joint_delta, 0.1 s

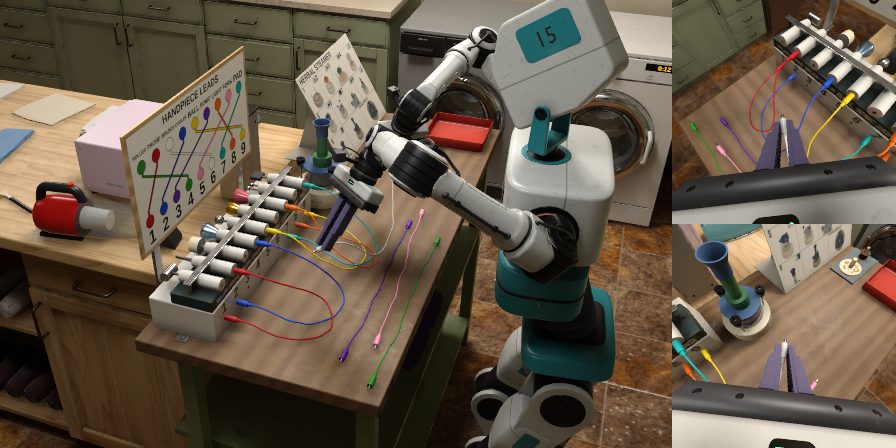R joints 128 40 -116 119 -93 96 -52, 462 -270 160, 35 -43 -83, -83 -55 -6, 11. L joints 128 14 -118 100 -85 85 -55, 514 135 157, 40 37 -84, 74 -67 6, 11. Torso joints 359. Base. Camera 140 1474 1119, 21 -81 -55, -97 -25 0

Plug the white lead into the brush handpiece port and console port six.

R487451537480494469453489 L510557504521465463409489 B500500500
